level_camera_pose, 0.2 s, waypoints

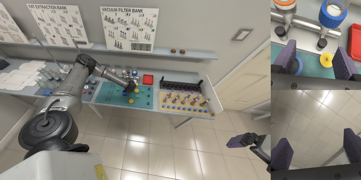R 329 317 -13, 0 100 0, 57 0 -82, 94. L -37 638 570, 1 52 85, 100 -1 0, 68. Head 55 54. Camera 1516, 0 81 58, 100 0 0
R582579247500600500557500418094 L491659393501552585600499500068 E500500

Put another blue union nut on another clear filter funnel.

L487660383489561578599500514068
